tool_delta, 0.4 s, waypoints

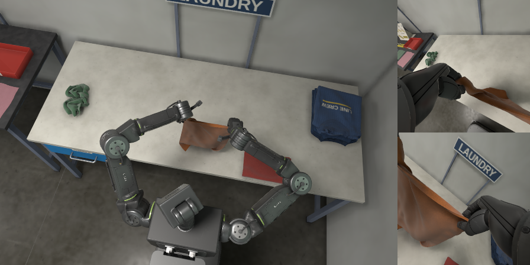R 168 1255 657, -11 97 19, 8 -18 98, 0, tips 14 35 103, 15 49 105, 3 48 104, -10 43 102, -23 45 92. L -30 1229 697, 35 94 -4, 61 -26 -75, 0, tips 11 -49 98, 18 -46 105, 3 -44 104, -11 -41 102, -24 -42 92. Base. Camera 2467, 2 89 45, 100 -2 0

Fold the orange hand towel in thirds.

R510508442511487488499t503523488i501485494m500495498r500500500l500500500 L501508466500501500500t505489493i499515493m501505498r500500500
